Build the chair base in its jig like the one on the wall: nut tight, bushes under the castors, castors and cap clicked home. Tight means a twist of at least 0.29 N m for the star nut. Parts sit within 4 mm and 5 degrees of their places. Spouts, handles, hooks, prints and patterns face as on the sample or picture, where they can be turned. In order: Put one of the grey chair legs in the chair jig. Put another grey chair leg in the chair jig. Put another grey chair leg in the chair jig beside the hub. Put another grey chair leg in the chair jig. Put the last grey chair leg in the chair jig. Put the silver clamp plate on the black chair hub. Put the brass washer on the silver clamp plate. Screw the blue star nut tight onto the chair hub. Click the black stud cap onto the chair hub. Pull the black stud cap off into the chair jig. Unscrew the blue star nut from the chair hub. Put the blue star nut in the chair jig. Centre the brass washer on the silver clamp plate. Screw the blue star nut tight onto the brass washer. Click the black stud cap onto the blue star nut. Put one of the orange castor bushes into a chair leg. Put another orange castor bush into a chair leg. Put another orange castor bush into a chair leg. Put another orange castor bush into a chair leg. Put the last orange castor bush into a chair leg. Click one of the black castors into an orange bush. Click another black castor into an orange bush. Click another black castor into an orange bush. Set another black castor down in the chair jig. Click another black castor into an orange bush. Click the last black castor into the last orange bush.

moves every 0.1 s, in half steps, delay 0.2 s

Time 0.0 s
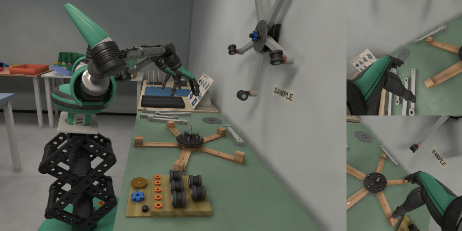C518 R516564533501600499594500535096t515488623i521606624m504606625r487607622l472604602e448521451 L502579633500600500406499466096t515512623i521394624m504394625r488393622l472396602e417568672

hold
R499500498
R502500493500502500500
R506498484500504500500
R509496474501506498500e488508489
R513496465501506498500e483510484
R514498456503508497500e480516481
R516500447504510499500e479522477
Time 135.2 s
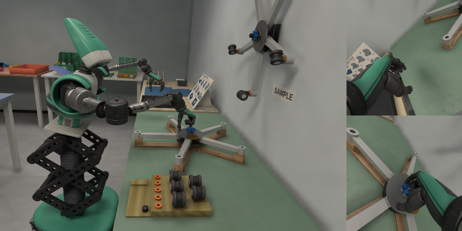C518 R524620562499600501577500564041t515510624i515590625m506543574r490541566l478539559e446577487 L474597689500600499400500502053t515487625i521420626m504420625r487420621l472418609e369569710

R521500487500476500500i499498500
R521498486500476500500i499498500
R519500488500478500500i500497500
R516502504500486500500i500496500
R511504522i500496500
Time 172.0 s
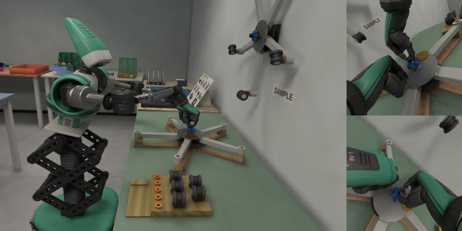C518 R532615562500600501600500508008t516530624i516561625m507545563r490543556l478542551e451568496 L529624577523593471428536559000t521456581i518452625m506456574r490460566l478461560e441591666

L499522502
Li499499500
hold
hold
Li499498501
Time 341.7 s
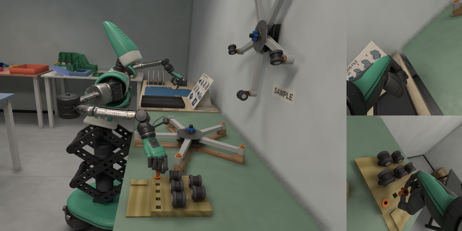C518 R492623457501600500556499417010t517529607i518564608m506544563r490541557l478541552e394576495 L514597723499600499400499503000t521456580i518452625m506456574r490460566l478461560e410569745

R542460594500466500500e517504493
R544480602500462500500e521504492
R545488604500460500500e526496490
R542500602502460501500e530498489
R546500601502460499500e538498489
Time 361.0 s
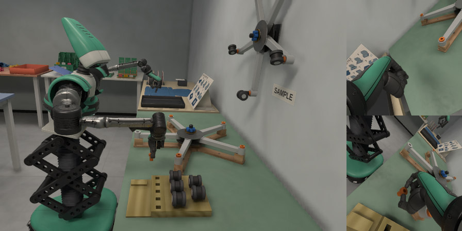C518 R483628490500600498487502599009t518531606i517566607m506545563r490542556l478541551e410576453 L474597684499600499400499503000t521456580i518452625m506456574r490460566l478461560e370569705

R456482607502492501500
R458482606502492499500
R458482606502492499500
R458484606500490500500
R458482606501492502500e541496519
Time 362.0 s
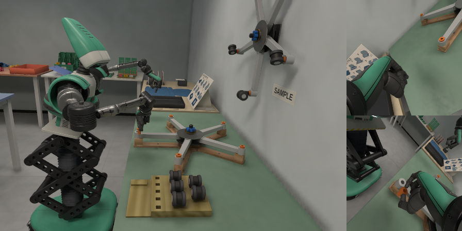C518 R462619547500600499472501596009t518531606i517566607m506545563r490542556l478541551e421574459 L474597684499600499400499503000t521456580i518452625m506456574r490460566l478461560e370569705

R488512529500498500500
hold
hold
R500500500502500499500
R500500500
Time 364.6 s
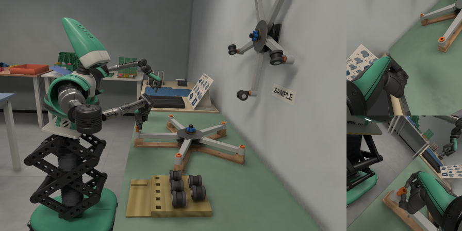C518 R459621557498599510469489595009t517532606i517566608m506545563r490543556l478541551e425577461 L474597684499600499400499503000t521456580i518452625m506456574r490460566l478461560e370569705

R499504498
R500508500502500499500m500500501l500500501
R500512500
R500514500t500504499i500496499
Rt500505498i500495499
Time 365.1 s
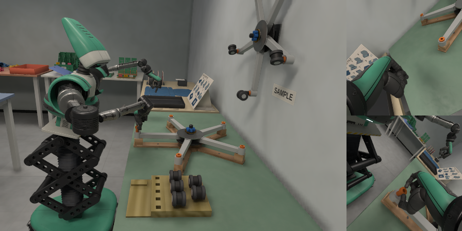C518 R459621557499599516469485594009t517531606i518566607m506545563r490543556l478541551e423578460 L474597684499600499400499503000t521456580i518452625m506456574r490460566l478461560e370569705

R498510499t501507498i501494499m500500499
Rt501508497i501493499l500500499
Rt501509497
Rt501510496i501492498
R499502498t502510496
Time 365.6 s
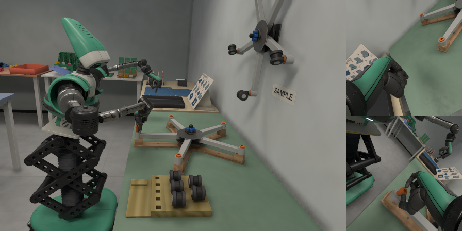C518 R460622557499599516469484594010t517530606i518566606m506545563r490543556l478541551e423578460 L474598684499600499400499503000t521456580i518452625m506456574r490460566l478461560e370569705

R499494498e500490500
R500494500501500496500
R498496501504500491500
R496498499507500488500
R498498499508500485500
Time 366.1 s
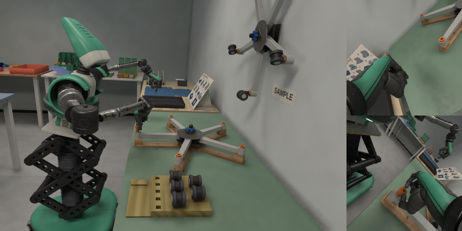C518 R460621557500599516469484594009t517532606i517566607m506545563r490543556l478541551e423577460 L474597684499600499400499503000t521456580i518452625m506456574r490460566l478461560e370569705

R498498499507500488500t501507497i501492497
R498498501504500491500t501504499i501495499l501501500
R500504500503500495500t501503499i501496499
R500510500t500503499l501500501
R499514498i501495498
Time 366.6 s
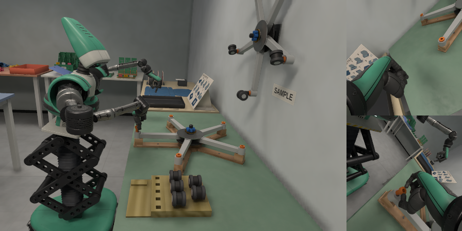C518 R459621557510597521467483593009t517532606i517566608m506545563r490543556l478542551e418577457 L474597684499600499400499503000t521456580i518452625m506456574r490460566l478461560e370569705

R499514498t501504498
R499514498t501506498i501494499
hold
Rm500500501
Rt501507498i501493499r500499501
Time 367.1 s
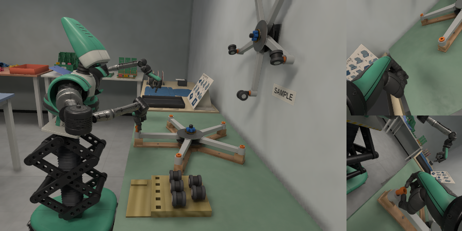C518 R460622557511597522467482593009t517531606i518566606m506545563r490543556l478542551e418577457 L473597684499600499400499503000t521456580i518452625m506456574r490460566l478461560e370569705

R499510498
R499504498t502508497i501492498
R499498498t502509497i501491498r499500499
R500494500
R500490500
Rt501507497i501492497m500500499r500501499l500500499
Rt501504498i501495498
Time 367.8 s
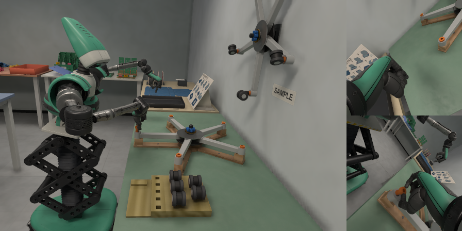C518 R460621557511597522467483593009t517532606i517566607m506545564r490542557l478542551e418577457 L474598684499600499400499503000t521456580i518452625m506456574r490460566l478461560e370569705

R498498501t501503498i501496498
Rt500503498l500500501
Rm500500501
Rr500500501
hold
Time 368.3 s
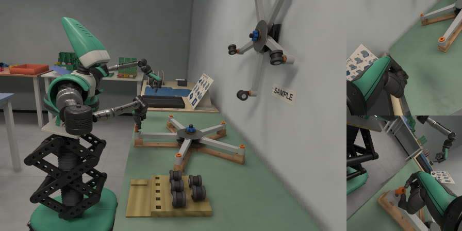C518 R459620557511597522467483593009t518531606i518565607m506545563r490543556l478542551e418577457 L474597684499600499400499503000t521456580i518452625m506456574r490460566l478461560e370569705

hold
R502500499497500497500
R502498501492500494500
R502498501487500491500
R503498503486500489500
R502498501489500491500
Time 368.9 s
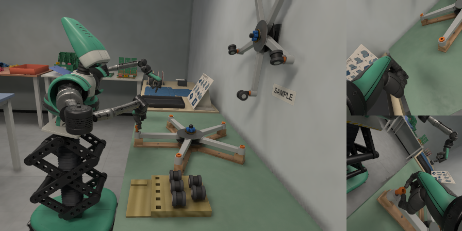C518 R460620557512597520467485593009t517531606i518565607m506545564r490543557l478542552e419577458 L474597684499600499400499503000t521456580i518452625m506456574r490460566l478461560e370569705

R502498501492500494500
R502504499
R500508500
R500512500
R500510500
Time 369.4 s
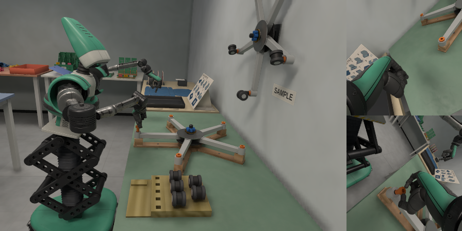C518 R461620557518598511466496594009t517531606i518565607m506545564r490543557l478542552e421576459 L474597684499600499400499503000t521456580i518452625m506456574r490460566l478461560e370569705

R500508500
Rt501505499i501495498r500500499
Rt501506498m500500499l501500499
Rt501507498i501494498
Rt501506498i501495498
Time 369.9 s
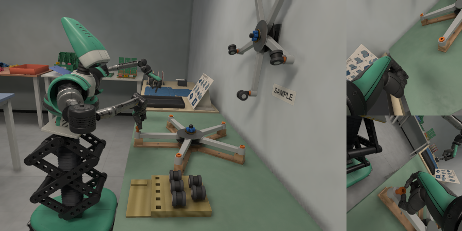C518 R461621557519598511466496594009t517531605i518565607m506545564r490543557l478542552e421576459 L473597684499600499400499503000t521456580i518452625m506456574r490460566l478461560e370569705

R500502500t500502499i500498499l500500501
R500500500t500499500i500501500m500500501
Rt500498500
Rt500497500i500502500
R498500501497500505500t500497500i500503500
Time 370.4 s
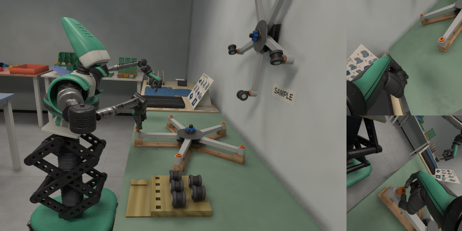C518 R461622557519598511466496594009t517531605i518566607m506545563r490543556l478542552e421576459 L474597684499600499400499503000t521456580i518452625m506456574r490460566l478461560e370569705

R498500499495500510500t500496500m500499504r500499504l500500502
R498496499491500513500t500496501i499502501m500500506r500499503l501498505
R498494501489500514500m500500506r500498507l500499504
R498492501490500515500m500500506
R496494501490500515500m500499504r500501503l500500502
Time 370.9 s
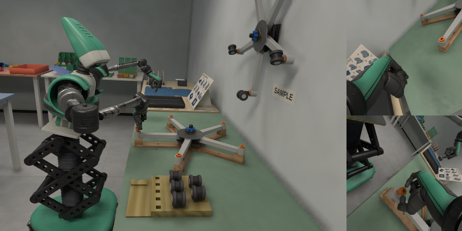C518 R460621557512599507467497594016t517525606i517569607m506544568r490542559l478540555e423576460 L474597684499600499400499503000t521456580i518452625m506456574r490460566l478461560e370569705

R498496501491500513500m500499503r500500502
R498496501495500510500l501500502e513492509
R498498501497500505500
Rr500499501l501500501
Rl500499501
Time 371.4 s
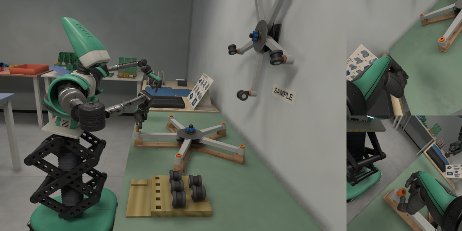C518 R459620557500600500467500594017t517525606i517569608m506543574r490541565l478540558e428575464 L474598684499600499400499503000t521456580i518452625m506456574r490460566l478461560e370569705

hold
Rt500503500i500497500l500499501
Rt500508500i501492500
Rt500505499i500497499
Rt501512495i502488494m500500498r500500498l501501498
Rt501500500i500496500m500500501r500500501l501500500
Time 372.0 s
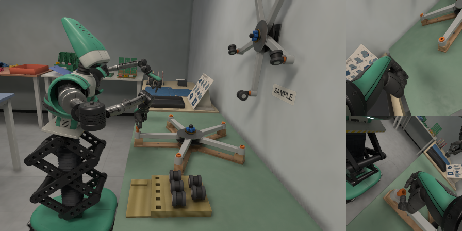C518 R459620557500600500467500594012t517528606i517566608m506543574r490540566l478539560e428575464 L474597684499600499400499503000t521456580i518452625m506456574r490460566l478461560e370569705

Rt500499502i500497502m500500501r500500501
Rt500498503
Rt500502500
Rt501512494i502488494m500500498r500500498l500500499
Rt500501500i500499500m500501500r500501500l499500500
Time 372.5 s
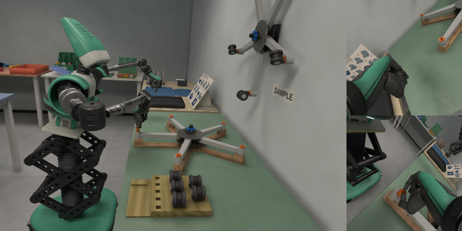C518 R459620557500600500467500594004t518533607i518560608m506543574r490540566l479539560e428575464 L474597684499600499400499503000t521456580i518452625m506456574r490460566l478461560e370569705

Rr500500501l500500501
Rr500500501l500500501
Rm500500501
Ri500501500
R500500500
R500506500
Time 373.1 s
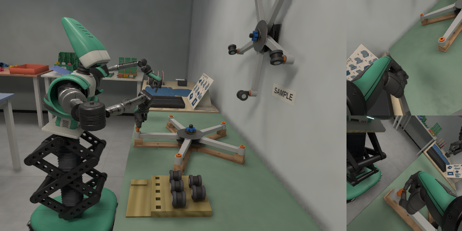C518 R459620557500600500467500594002t518534606i518559608m506544575r490540566l479539560e428575464 L474597684499600499400499503000t521456580i518452625m506456574r490460566l478461560e370569705

R500512500
R500518500
R500524500
R499528498t500500501
R499530498i499502502
R499532498t500499502i499503503
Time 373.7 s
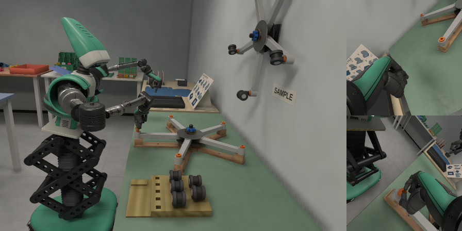C518 R459622557500600500467500594001t518535605i519558606m506544575r490540566l478539560e428576464 L473597684499600499400499503000t521456580i518452625m506456574r490460566l478461560e370569705

R501528498
Rt500497503i499504504
hold
R499514498
Rt500496503i499505505
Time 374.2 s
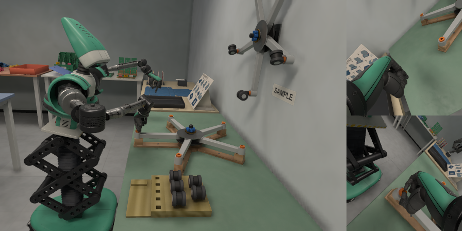C518 R459626557500600500467500594000t518537605i519557606m506544575r490540566l478539560e428577464 L473597684499600499400499503000t521456580i518452625m506456574r490460566l478461560e370569705

R499512498i498505505
R501498498t500495504i498506506
R502478493498504501500
R512454476498516501500i498506504
R518436455500528500500t500501499i500501500
R522444441500536500500t500502498i501497497
R524462439500538500500i501496497
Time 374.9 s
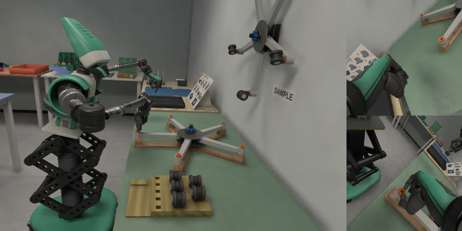C518 R460622555500600500471500596006t518532609i517563612m506544575r490540566l479539560e427576463 L474598684499600499400499503000t521456580i518452625m506456574r490460566l478461560e370569705

R526476440500540500500t500502499
R526480440500542500500i500499499
R524482441500542500500
R524484441500542500500
R523484443498540501500
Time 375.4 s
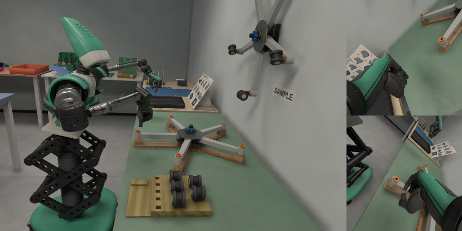C518 R466612540500600500505500600002t518535607i518560609m506544575r490540566l479539560e413573455 L474597684499600499400499503000t521456580i518452625m506456574r490460566l478461560e370569705

R524484445498540501500
R524484445500540500500
R525484445500542500500
R523484443500542500500
R523484443499542498500
